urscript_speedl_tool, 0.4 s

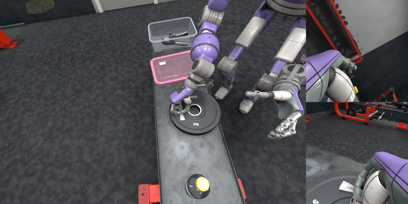R 51 617 321, 5 91 -42, -99 0 -13, 0, tips 18 38 106, 20 50 108, 6 44 65, -10 42 57. L 244 375 190, -96 -17 -22, -22 3 97, 96, tips 15 12 123, 21 -106 124, 4 -106 125, -13 -107 122. Camera 1081, -10 84 54, 99 12 0

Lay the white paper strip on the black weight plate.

speedl(in_tool([0.000, 0.000, 0.000, 0.00, 0.00, 0.00]), a=5) # right
rq_move(219) # right
set_thumb([-0.003, -0.040, 0.007]) # right
set_index([-0.008, 0.055, 0.004]) # right
set_middle([0.000, -0.002, 0.013]) # right
set_ring([0.000, -0.006, 0.021]) # right
speedl(in_tool([0.000, 0.000, 0.000, 0.00, 0.00, 0.00]), a=5) # left
rq_move(0) # left
set_thumb([0.000, 0.000, 0.000]) # left
set_index([0.000, 0.000, 0.000]) # left
set_middle([0.000, 0.000, 0.000]) # left
set_ring([0.000, 0.000, 0.000]) # left
